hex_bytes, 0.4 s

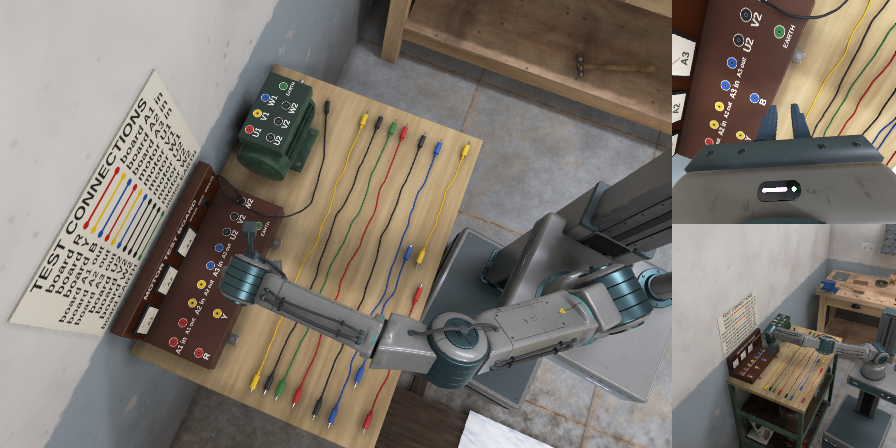R -142 1049 191, -4 97 22, 99 1 12, 19. Base. Camera 1171, 2 96 27, 100 -2 0

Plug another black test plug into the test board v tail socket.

3CF7DF7AB8002DEACAD38800800800
